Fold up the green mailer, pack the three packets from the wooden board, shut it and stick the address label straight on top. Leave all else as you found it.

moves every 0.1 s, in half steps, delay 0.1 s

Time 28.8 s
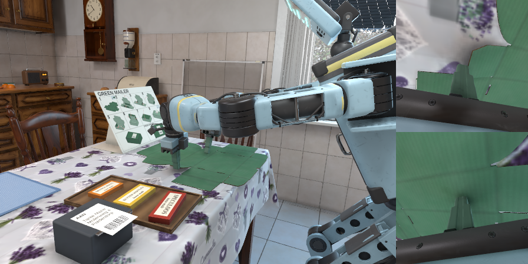C514 R510598547483594469543535584000e591541591 L482594488509598519545479587000e525532417

L510476524530500483500
L516480534521502489500
L523484545510502494500e498496512
L528492556
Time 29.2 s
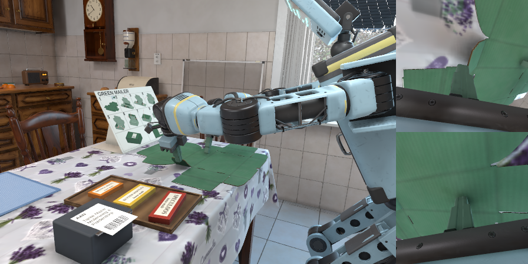C514 R510598547483594470542535584000e591541591 L484588492519591537542459581000e525533416

L531506559500500500500
L532522560
L531536559
R502516499 L523524551
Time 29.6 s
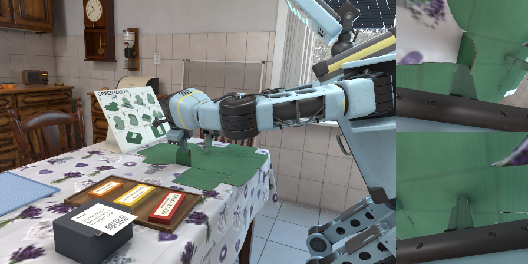C514 R510598547483594469542535584000e592541591 L491588505519591538542458580000e525534423

L520530544
L519536540
R503512503503500497500 L518538538
R514488524510500494500 L512532528
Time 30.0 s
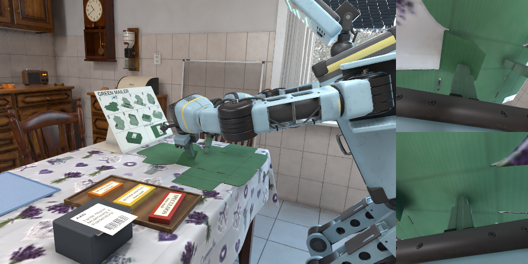C514 R510598547483594469543535584000e591541591 L495594514519591538542458580000e526537430

R528462551520500490500 L505528513
R538458575523502488500 L502516504
R544472586522500486500 L503508501
R547492593522500486500
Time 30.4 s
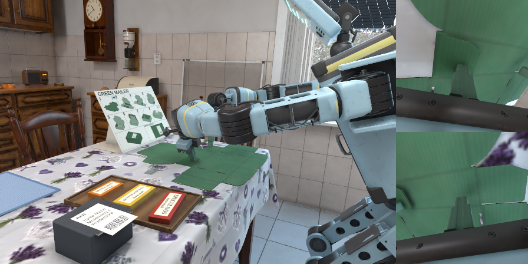C514 R516591559490598483545519587000e595534598 L496598517519591538542458580000e526538431

R547502591521500489500 L503508501499500498500
R544524584518500490500
R536542570514500492500
R521542539508500494500
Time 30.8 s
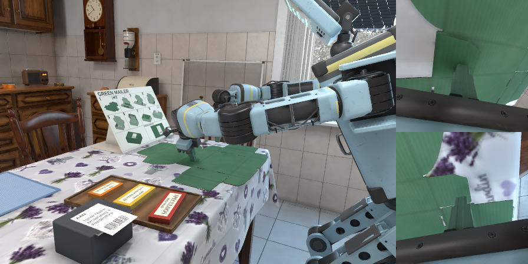C514 R526594577498600497546503589000e601533604 L496598517519591538542458580000e526538431

R507532512
R500518500
hold
hold
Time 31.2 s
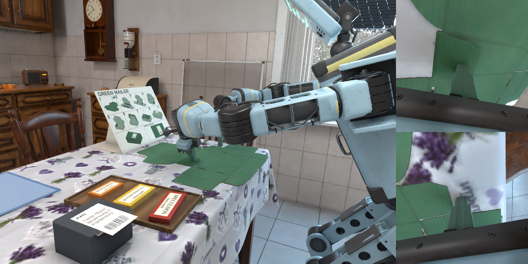C514 R528599581500600500546500589000e602534604 L496598517519591538542458580000e526538431

R495502498 L503512501
R491500495e489492494 L503516501
R489500489500502500500
R491498489 L503516501
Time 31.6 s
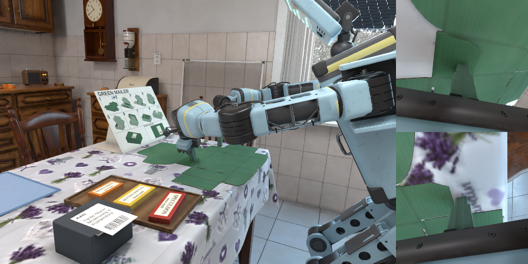C514 R527599579500600500546500589000e600533603 L496598517519591538542458580000e526539431

R494498492
R496494495496500502500
R495482493486498508500
R494470490474498515500
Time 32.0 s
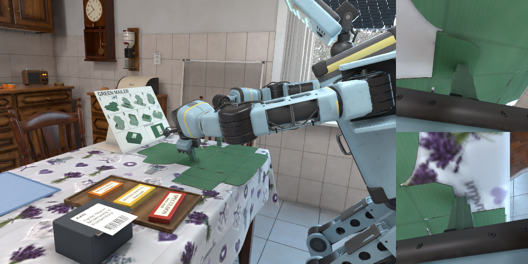C514 R526597579498600497546504588000e601533604 L496598517519591538542458580000e526539431

R491468484466500518500
R490470480466500516500
R488474477466498516500
R484476472466498518500
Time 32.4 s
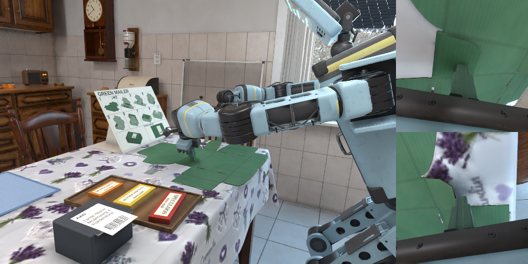C514 R525590577486595473544530584000e608534609 L496598517519591538542458580000e526539431

R479480461477500512500
R472484449487500505500
R468494440
R470494448
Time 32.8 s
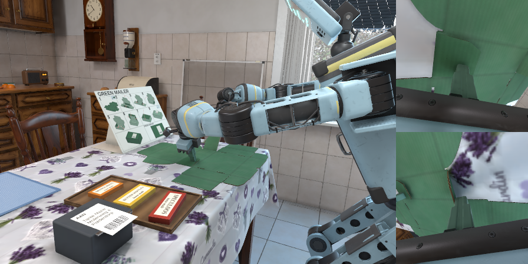C514 R520586567481591463542542580000e606536607 L496598517519591538542458580000e526539431

R470500450
R471510451
R474522454
R476530458
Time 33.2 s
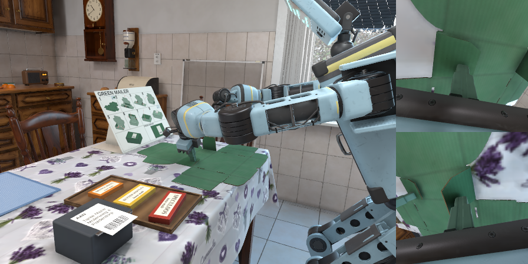C514 R515588556481591463542542580000e599537601 L496598517519591538542458580000e526539431

R477534460
R478536462 L506512498
R485534474 L531490485497500499500
R493528488 L560468468496500500500
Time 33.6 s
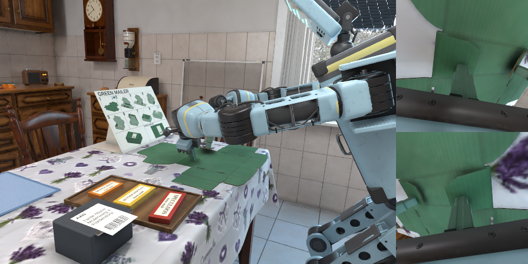C514 R511595549481591463542542580000e595541595 L499597516519591537542458581000e526538429

R498514496501500502500 L580466458494502502500
L588480452494502502500
L591494453494500502500
L593498453496500500500e507490443
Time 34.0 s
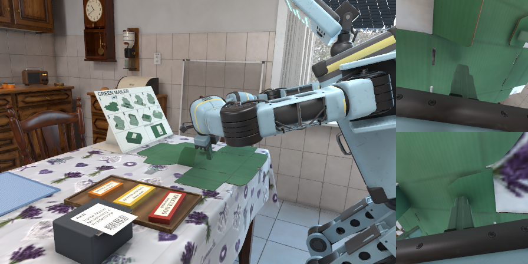C514 R510596549480591463542542580000e595541595 L517592506516593534543462582000e526536413

L594500454496500500500
L590504456494500502500
L583524461
L569542467497502499500
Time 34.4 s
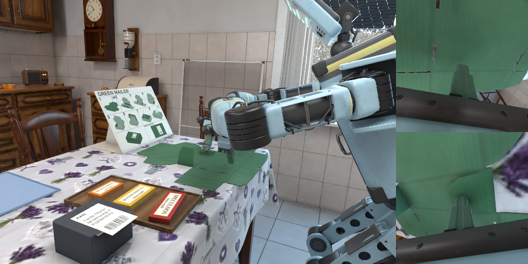C514 R510596549480591463542542580000e595541595 L535593498515594531543465583000e528535405

L540544481
R507506495 L513534495
R532486484507500495500 L500520500
R565464473515500489500
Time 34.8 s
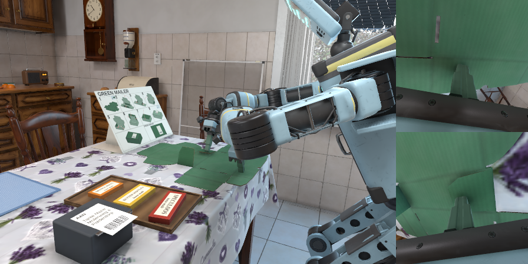C514 R513595547481592465542540581000e595540596 L542599495516594531544465583000e530539401

R585464480518500490500
R598484492518500490500
R605496508519500488500
R606496521519500488500e541478541
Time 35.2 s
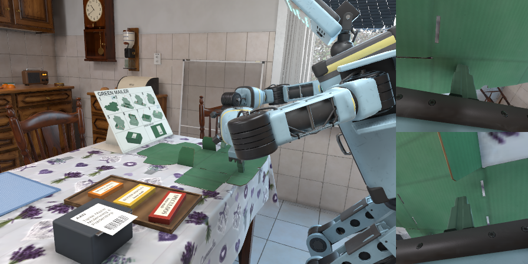C514 R533590545488597478545525586000e602535604 L542599495516594531544465583000e530539401

R606498530519500488500e546478542
R606500536520500490500e548482538
R605504539520500490500e549486534
R603510539517500489500
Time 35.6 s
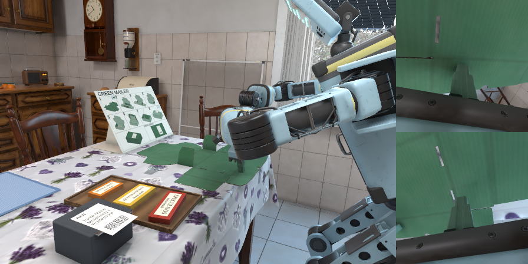C514 R556590552495600493546509588000e612531613 L542599495516594531544465583000e530539401

R593528537513500490500
R580544530510500492500
R548542517
R515532505
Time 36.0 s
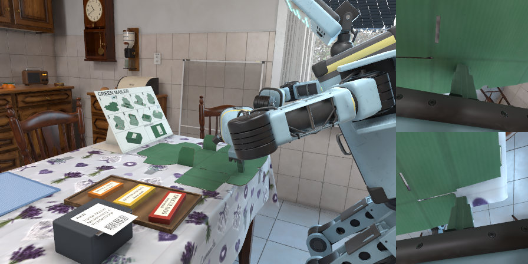C514 R573598558500600500547500588000e623533617 L542599495515594531544465583000e530539401

R500518500
hold
hold
R497502497500496500500 L500514500
R493500494500494500500
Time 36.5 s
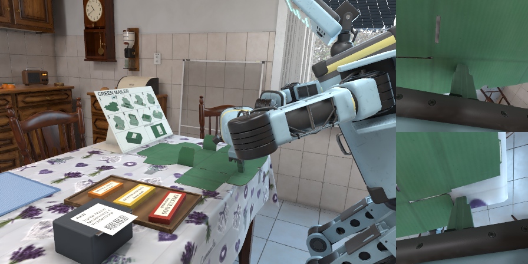C514 R573599558500600500546500589000e623534617 L542599495516594531544465583000e530539401

R492500490
R492500490
R495498493
R496492495496498502500
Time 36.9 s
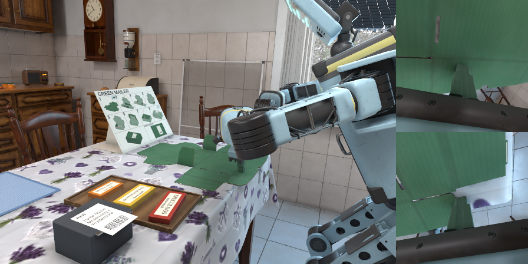C514 R572599556500600500544500590000e621535616 L542599495516594531544465583000e530539401

R494480492486498508500
R493470488473500513500
R494468485466500516500
R492470482464500517500
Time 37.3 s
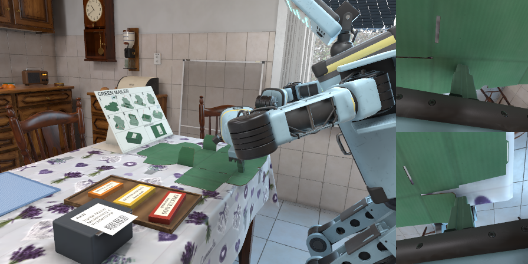C514 R571594555492599485544517588000e629533620 L542599495515594531544465583000e530539401

R490474476464498517500
R488476470468498516500
R481478460477498512500
R476482454487500505500e474500494
